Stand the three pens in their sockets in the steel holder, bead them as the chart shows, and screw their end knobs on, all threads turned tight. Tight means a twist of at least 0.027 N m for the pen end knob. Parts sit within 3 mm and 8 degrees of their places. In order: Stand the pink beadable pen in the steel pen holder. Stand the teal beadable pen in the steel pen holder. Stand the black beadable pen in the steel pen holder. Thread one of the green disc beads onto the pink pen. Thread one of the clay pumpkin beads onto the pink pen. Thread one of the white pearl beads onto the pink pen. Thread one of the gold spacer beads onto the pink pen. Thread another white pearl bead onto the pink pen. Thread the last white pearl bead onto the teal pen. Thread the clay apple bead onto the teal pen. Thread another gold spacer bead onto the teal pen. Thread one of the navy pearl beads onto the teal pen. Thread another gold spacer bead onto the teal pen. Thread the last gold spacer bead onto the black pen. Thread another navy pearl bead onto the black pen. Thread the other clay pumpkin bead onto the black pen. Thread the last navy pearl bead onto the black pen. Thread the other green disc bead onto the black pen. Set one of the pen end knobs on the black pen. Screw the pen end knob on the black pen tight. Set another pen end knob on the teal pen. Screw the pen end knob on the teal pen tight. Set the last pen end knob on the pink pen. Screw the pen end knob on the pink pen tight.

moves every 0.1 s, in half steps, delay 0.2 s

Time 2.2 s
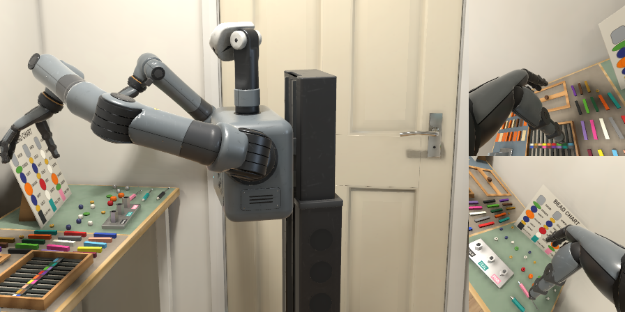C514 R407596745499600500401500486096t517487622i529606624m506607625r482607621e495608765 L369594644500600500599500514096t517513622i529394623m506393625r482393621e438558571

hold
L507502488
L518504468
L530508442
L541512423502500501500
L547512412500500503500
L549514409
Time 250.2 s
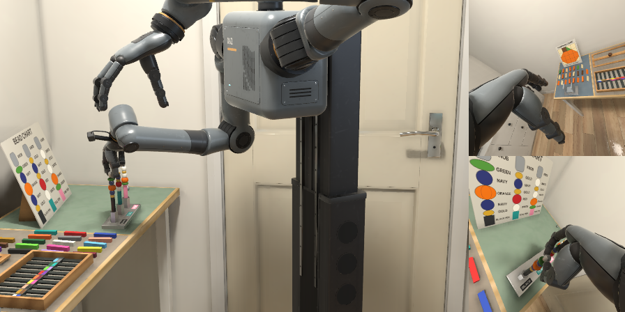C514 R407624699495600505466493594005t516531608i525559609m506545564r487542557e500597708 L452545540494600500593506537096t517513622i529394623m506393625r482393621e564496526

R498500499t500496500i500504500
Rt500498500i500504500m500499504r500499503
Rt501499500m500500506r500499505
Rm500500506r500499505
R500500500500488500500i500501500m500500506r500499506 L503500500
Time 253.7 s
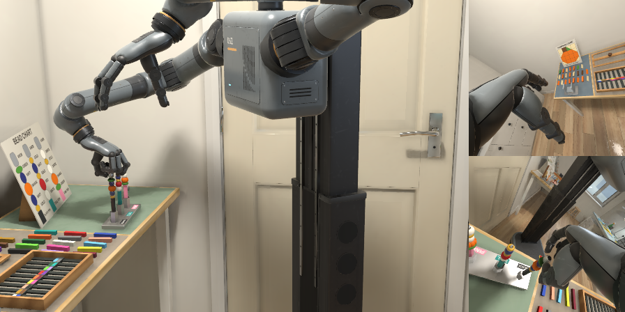C514 R407624697506600500596494472010t517528607i526565609m506544575r487540567e452554742 L452545540494600500593506537096t517513622i529394623m506393625r482393621e564496526

hold
R500502497
R498502496i500499500
R498502496500498500500t500504500i499495500 L501500498
hold
Rt500504500i499495500
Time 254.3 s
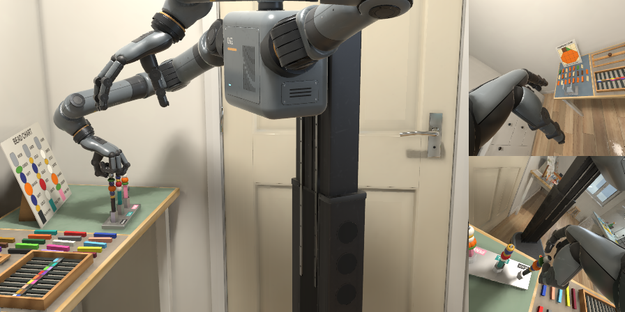C514 R407624697506600500596494472010t517528607i526565609m506544575r487540567e452554741 L452545540494600500593506537096t517513622i529394623m506393625r482393621e564496526

Ri499495500
Rt500498500i500499500
Rt501500498i500498498m500500498r500500499
Rt501503498i500497497m500500497r500500497
R500500500500502500500
R500500500500522500500t501505499i500496499m500500497r500500497
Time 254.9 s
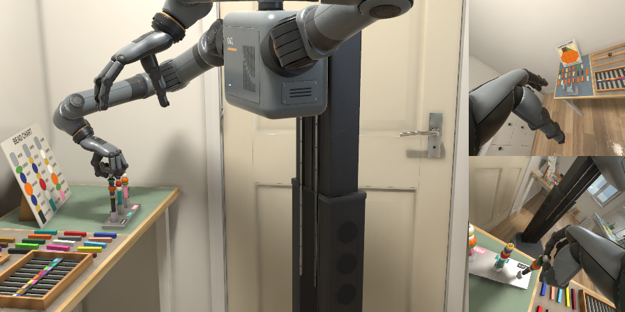C514 R407624696506600500596494473005t517530608i525559609m506544575r487540566e452555741 L452545540494600500593506537096t517513622i529394623m506393625r482393621e565496526

R499500502500550500500m500500497r500500497
R496500505500574500500i500496499m500500497r500500497e537482537 L500500503
R498500506499592502500t501505498i500495498m500500497r500500497
R498500506499600502500m500500497r500500497 L500498503
R498500506500604500500m500500497
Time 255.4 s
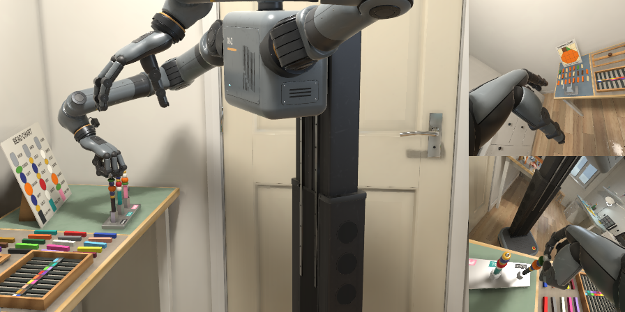C514 R406625696506600499581495441003t517531607i525558608m506544570r487540562e457553745 L452545540494600500593506537096t517513622i529394623m506393625r482393621e564496526

R496500505499604502500m500500497r500501498
R497500500499604502500 L501500496
R499500502499592502500m500500497r500501498e554438532
R500500503499578502500 L500500500
R499500504499570502500e508416512
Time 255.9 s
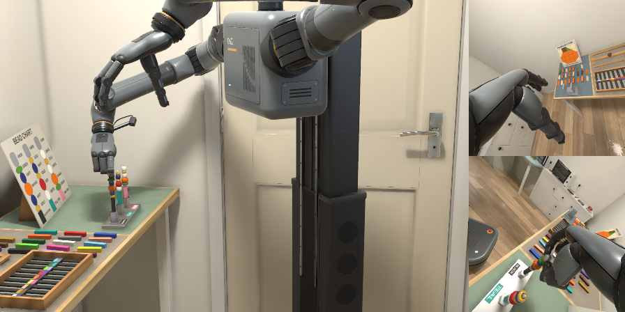C514 R405625698501600495497495400003t517532607i525558608m506544565r487541558e475543759 L452545540494600500593506537096t517513622i529394623m506393625r482393621e564496526

R500500503499558502500m500501499r500501499e489420501
R501500498499544502500e508470503
R504500495499534502500
R504500498499534502500
R502500504499536502500e574584503
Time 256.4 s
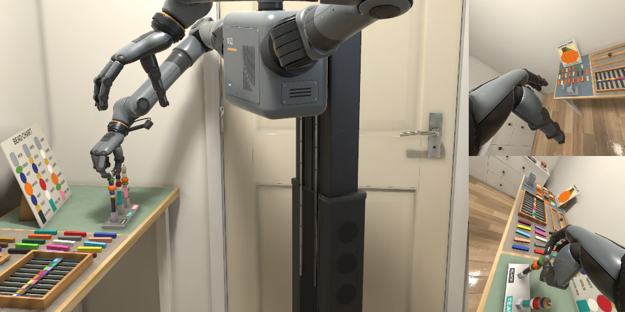C514 R405624699498600495443495418003t517531607i525558608m506545563r487542556e479526762 L452545540494600500593506537096t517513622i529394623m506393625r482393621e564497526

R502500504502536501500e559570493
R502500501502546501500e572592480
R502500501500566500500
R503500502502578501500
R503500502502590501500e566634404
